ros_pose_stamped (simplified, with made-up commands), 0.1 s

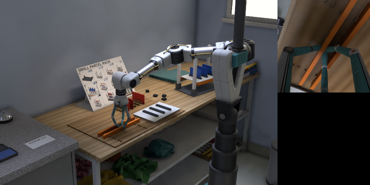R 510 301 28, 0 0 -100, 100 -3 0, 5, tips 0 -14 198, 5 5 197, -4 5 197. Base. Camera -752 1661 945, 60 -72 -36, -77 -64 0
pose: {position: {x: 0.5098, y: 0.3012, z: 0.0283}, orientation: {x: 0.717, y: 0.697, z: 0.000, w: 0.003}}
gripper: {position: 0.0054}
thumb: {thumb_x: 0.0000, thumb_y: -0.0137, thumb_z: 0.1984}
index: {index_x: 0.0045, index_y: 0.0054, index_z: 0.1969}
middle: {middle_x: -0.0038, middle_y: 0.0053, middle_z: 0.1970}
base: {forward: 0.0000, left: 0.0000, turn_left: 0.000}

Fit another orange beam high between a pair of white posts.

pose: {position: {x: 0.5095, y: 0.3016, z: 0.0321}, orientation: {x: 0.717, y: 0.698, z: 0.000, w: 0.003}}
gripper: {position: 0.0124}
thumb: {thumb_x: 0.0000, thumb_y: 0.0073, thumb_z: 0.1904}
index: {index_x: -0.0094, index_y: -0.0107, index_z: 0.1890}
middle: {middle_x: 0.0101, middle_y: -0.0118, middle_z: 0.1890}
base: {forward: 0.0000, left: -0.0001, turn_left: 0.000}
